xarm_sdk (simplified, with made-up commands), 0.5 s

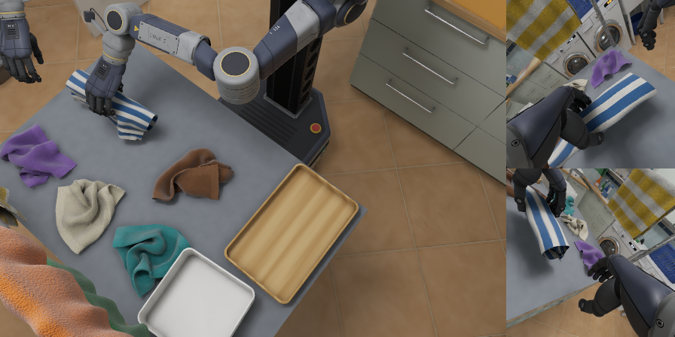R 578 -383 113, 10 10 -99, 74 66 14, 50, tips 15 15 125, 21 79 125, 4 79 126, -12 80 122, -27 82 109. L 529 -162 117, 3 0 -100, -100 1 -3, 52, tips 16 -11 124, 21 -78 125, 4 -77 126, -13 -75 122, -28 -73 110. Base. Camera 766 494 1099, -30 -23 -93, -61 79 0
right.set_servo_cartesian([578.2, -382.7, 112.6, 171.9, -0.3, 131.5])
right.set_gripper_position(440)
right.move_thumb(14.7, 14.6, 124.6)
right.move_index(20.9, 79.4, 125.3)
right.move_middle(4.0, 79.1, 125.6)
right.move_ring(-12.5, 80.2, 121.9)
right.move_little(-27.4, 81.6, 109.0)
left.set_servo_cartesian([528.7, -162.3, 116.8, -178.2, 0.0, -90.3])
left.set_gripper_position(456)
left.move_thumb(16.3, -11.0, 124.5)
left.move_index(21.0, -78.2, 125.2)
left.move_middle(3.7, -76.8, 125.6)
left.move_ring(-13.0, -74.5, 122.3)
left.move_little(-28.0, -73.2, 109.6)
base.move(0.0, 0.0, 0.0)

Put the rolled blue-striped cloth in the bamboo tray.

right.set_servo_cartesian([578.2, -382.7, 112.2, 171.9, -0.2, 131.5])
right.set_gripper_position(436)
right.move_thumb(14.8, 14.5, 124.6)
right.move_index(20.9, 79.6, 126.0)
right.move_middle(4.0, 79.2, 125.6)
right.move_ring(-12.4, 80.4, 121.9)
right.move_little(-27.3, 80.9, 108.9)
left.set_servo_cartesian([529.1, -161.8, 117.0, -178.2, 0.0, -90.2])
left.set_gripper_position(328)
left.move_thumb(16.6, -31.3, 121.5)
left.move_index(21.0, -67.4, 123.5)
left.move_middle(3.7, -71.5, 124.5)
left.move_ring(-12.8, -71.1, 121.8)
left.move_little(-27.9, -73.7, 109.6)
base.move(-0.1, 0.2, 0.0)
